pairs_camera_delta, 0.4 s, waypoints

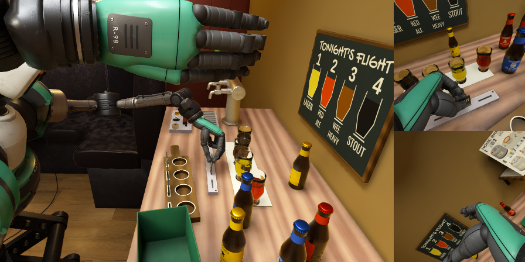R 19 -131 301, 56 -33 76, 82 33 -46, 96, tips 15 -12 123, 21 106 124, 4 106 125, -13 107 122, -28 104 102. L 50 88 806, -3 100 4, -100 -3 -1, 0, tips 15 -39 125, 24 -53 126, 7 -53 125, -10 -40 62, -21 -40 56. Base. Camera 509, 3 -89 -46

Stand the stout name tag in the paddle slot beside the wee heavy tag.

R: position x=+0 y=+0 z=+0 | L: position x=-36 y=-14 z=-75 rotation rx=+2.1 ry=-4.3 rz=+1.9 thumb thumb_x=+1 thumb_y=-8 thumb_z=-2 index index_x=-1 index_y=+4 index_z=-1 middle middle_x=-1 middle_y=+4 middle_z=-2 ring ring_x=+0 ring_y=-1 ring_z=-2 little little_x=+0 little_y=-1 little_z=-2 | base forward=+0 left=+0 turn_left=+0.0
